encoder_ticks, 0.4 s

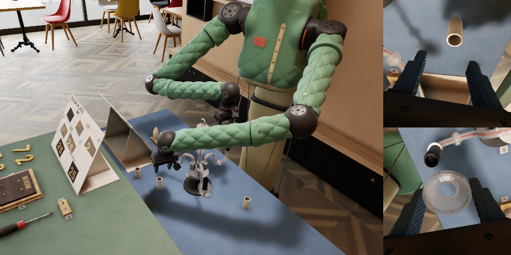R joints 43 32 -71 133 53 -109 20, 465 -25 249, 1 -1 -100, 92 -39 2, 56. L joints 74 12 -103 78 -87 60 124, 756 -162 133, -16 -27 -95, 87 -49 -1, 52. Torso joints 899. Base. Camera 1525 493 1028, -69 -46 -55, -58 81 5
2536,2415,1237,3559,2646,813,2279,56,2886,2189,874,2934,1062,2728,3455,52,899,0,0,2048

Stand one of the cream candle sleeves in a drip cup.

2619,2387,1132,3527,2663,879,2314,46,2851,2164,871,2891,1048,2687,3467,52,900,0,0,2048
